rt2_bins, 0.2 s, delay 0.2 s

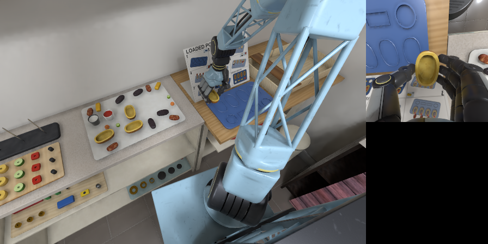R 549 -192 106, 1 0 -100, -1 100 0, 52, tips 0 -39 176, 30 34 178, 0 37 178, -30 34 178. Camera 7 178 761, 54 -20 -82, -35 -94 0

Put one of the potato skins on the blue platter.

0 125 118 122 128 128 135 192 128 128 128 128 128 128 128 128 128 128 128 128
